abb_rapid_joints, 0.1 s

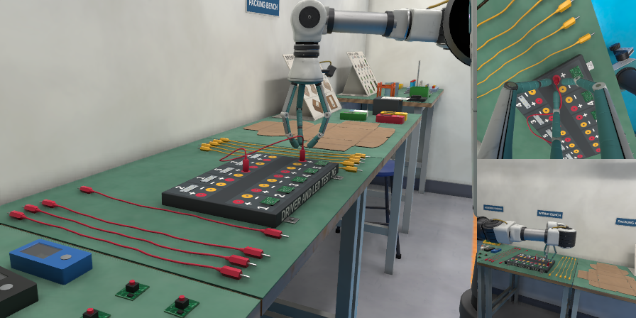R joints 122 87 -111 110 -88 93 84, 426 -422 873, 0 0 -100, -49 87 0, 25, tips 0 -19 200, 17 9 200, -16 9 200. Torso joints 252. Base. Camera 96 605 1102, 43 -87 -25, -90 -44 1
MoveAbsJ [121.8,86.9,-111.2,109.9,-88.1,92.5,83.5], vmax, fine, tool0;
g_MoveTo 24.6;
Set_thumb [0.0,-18.9,199.6];
Set_index [16.5,9.4,199.5];
Set_middle [-15.9,9.0,199.8];
Set_torso [252.4];
Set_base [0.0,0.0,0.0];

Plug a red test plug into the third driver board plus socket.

MoveAbsJ [123.8,83.7,-107.9,110.8,-86.1,94.9,84.0], vmax, fine, tool0;
g_MoveTo 23.8;
Set_thumb [0.0,-18.2,199.4];
Set_index [16.0,8.9,199.3];
Set_middle [-15.8,9.0,199.3];
Set_torso [254.0];
